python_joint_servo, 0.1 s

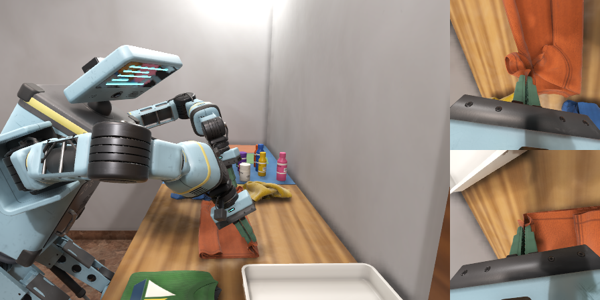R joints 143 40 -121 110 -114 59 -10, 598 -203 46, 51 -1 -86, -86 1 -51, 3. L joints 143 26 -107 103 88 -65 -37, 565 61 106, 33 -14 -93, -84 40 -36, 2. Torso joints 304. Base. Camera 495 -943 455, 4 98 -22, 100 -4 2
right.servo_j([2.504, 0.702, -2.117, 1.925, -1.996, 1.023, -0.172])
right.gripper.move(0.003)
left.servo_j([2.500, 0.446, -1.873, 1.791, 1.532, -1.139, -0.641])
left.gripper.move(0.002)
torso.move(0.304)
base.move(0.000, 0.000, 0.000)

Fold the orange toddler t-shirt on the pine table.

right.servo_j([2.495, 0.717, -2.125, 1.974, -2.099, 1.027, -0.096])
right.gripper.move(0.005)
left.servo_j([2.501, 0.449, -1.905, 1.836, 1.525, -1.116, -0.731])
left.gripper.move(0.000)
